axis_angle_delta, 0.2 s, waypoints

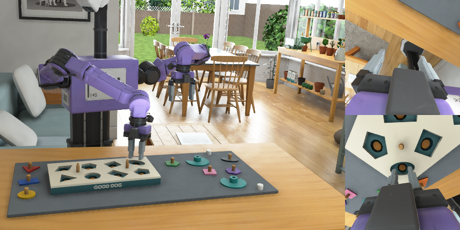R 577 -39 74, 5 -5 -100, -72 -70 0, 30. L 350 280 229, 0 0 -100, 0 -100 0, 94. Base. Camera 1970 -671 658, -84 47 -26, 48 88 5

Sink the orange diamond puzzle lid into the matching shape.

right position: 0.0 0.0 -0.7; rotation: 0.71 0.70 -0.01 3.8
left position: 0.0 0.0 0.0
base: 0.0 0.0 0.0
